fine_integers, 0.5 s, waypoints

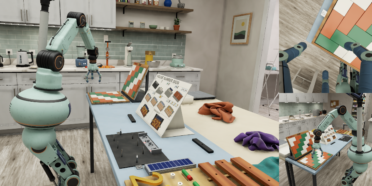R 326 448 943, 3 13 -99, -8 -99 -13, 100, tips 0 -58 147, 50 29 147, -50 29 147. Base. Camera -56 -1372 1232, 41 89 -21, 91 -41 3
32633,44798,94312,-30052,1293,-317,9972,0,-5773,14655,5019,2872,14707,-5039,2878,14684,0,0,0

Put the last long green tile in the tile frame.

32806,43705,98557,-30096,1286,-280,10052,0,-5767,14668,5049,2901,14704,-5067,2907,14682,0,-7,0
